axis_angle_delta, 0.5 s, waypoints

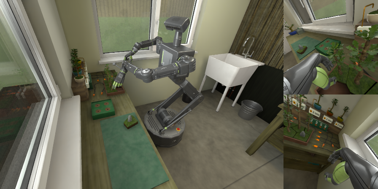R 326 -446 137, 7 13 -99, 96 -29 3, 35, tips 15 22 124, 24 72 125, 6 72 126, -10 40 66, -21 39 59. L 558 -84 77, 35 -12 -93, -47 -88 -6, 28, tips 15 -25 124, 23 -71 125, 6 -66 125, -10 -41 61, -22 -40 55. Base. Camera 704 939 707, -31 -76 -58, -93 36 3

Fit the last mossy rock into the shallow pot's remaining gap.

right position: 0.0 0.0 0.0; gripper: 3.5; thumb: 0.0 0.0 0.0; index: -0.1 0.0 0.0; middle: 0.0 -0.1 -0.1; ring: 0.0 0.0 -0.1; little: 0.0 0.0 -0.1
left position: -1.1 0.6 0.9; rotation: 0.32 0.94 0.14 0.2; gripper: 2.7; thumb: 0.0 0.0 0.0; index: 0.0 0.3 0.0; middle: 0.0 -0.2 0.0; ring: 0.0 0.2 0.5; little: 0.1 0.1 0.4
base: 0.0 0.0 0.0
